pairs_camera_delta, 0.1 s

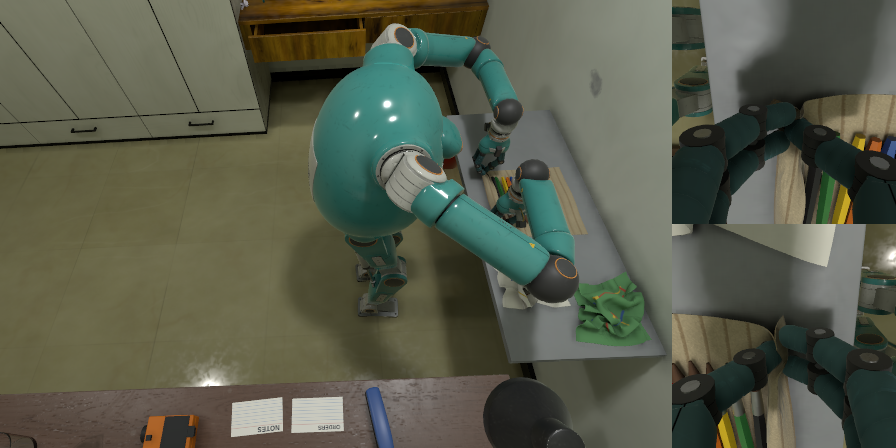R 489 3 1121, 4 53 85, -100 4 3, 0, tips 0 -9 145, 12 5 146, -12 5 146. L 482 -180 1235, 4 54 84, 100 -5 -2, 0, tips 0 9 145, 12 -1 145, -12 -3 147. Base. Camera 1840, -5 -53 -85

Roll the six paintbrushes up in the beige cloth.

R: position x=+0 y=-1 z=-2 rotation rx=+0.0 ry=-0.1 rz=+0.0 thumb thumb_x=+0 thumb_y=+22 thumb_z=-12 index index_x=+0 index_y=-16 index_z=-8 middle middle_x=+0 middle_y=-15 middle_z=-8 | L: position x=+1 y=-2 z=-1 rotation rx=+0.0 ry=-0.1 rz=+0.0 thumb thumb_x=+0 thumb_y=-20 thumb_z=-11 index index_x=+0 index_y=+12 index_z=-7 middle middle_x=+0 middle_y=+18 middle_z=-9
